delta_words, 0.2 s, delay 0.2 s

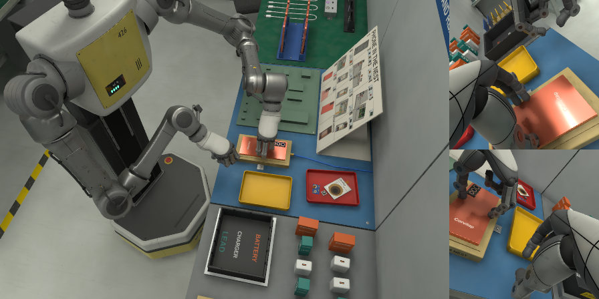R -53 985 629, 10 99 -4, 91 -11 -40, 9, tips 17 33 122, 18 69 123, 7 47 80, -11 43 71. L 82 1013 706, 1 100 -1, 20 0 98, 52, tips 13 -17 133, 25 -84 135, 7 -87 135, -11 -43 71. Base. Camera 1860, -5 82 57, 100 6 0

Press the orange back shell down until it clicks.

R right 2 tipaway 0 open 1t500500500i500500500m500500500r500500500 L down 7 away 2 tipaway 0 open 15t498509501i501490501m500498501r500500500 B500500500
